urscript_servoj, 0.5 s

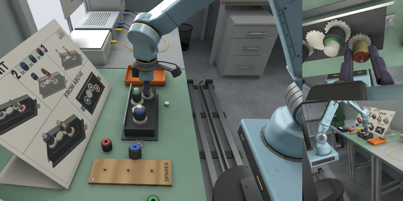R joints 9 25 0 105 -16 58 -24, 536 -73 77, 1 0 -100, 0 -100 0, 26. Torso joints 385. Camera 499 474 491, 3 -77 -64, -100 -3 -1
servoj([0.1576, 0.4380, 0.0071, 1.8305, -0.2719, 1.0091, -0.4199])
rq_move(161)
set_torso([0.385])

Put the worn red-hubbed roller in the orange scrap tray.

servoj([0.1571, 0.3762, 0.0061, 1.7539, -0.3228, 1.1761, -0.4736])
rq_move(255)
